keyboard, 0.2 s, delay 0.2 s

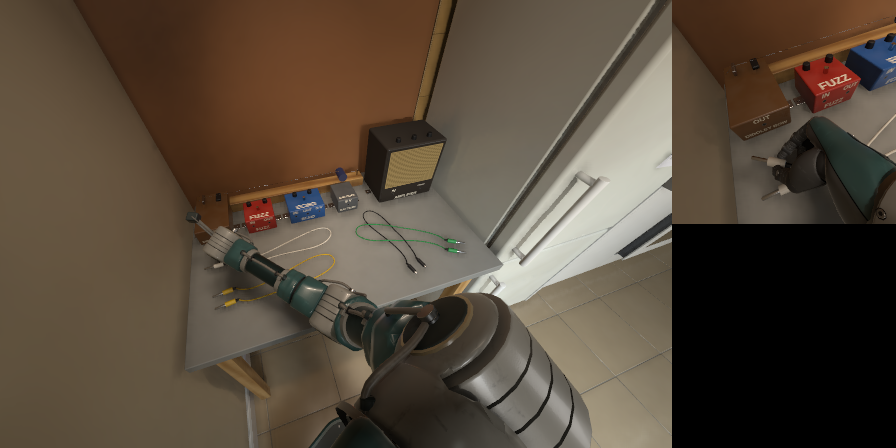R -372 648 477, -65 76 0, 31 26 92, 2, tips 15 35 124, 16 58 126, 7 45 63, -10 43 56, -22 41 51. Base. Head -46 47. Camera 684, 0 74 68, 100 0 0

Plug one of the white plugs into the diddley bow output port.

> r2 s2 k2 e8 j1 x2 thumb 1 1 -1
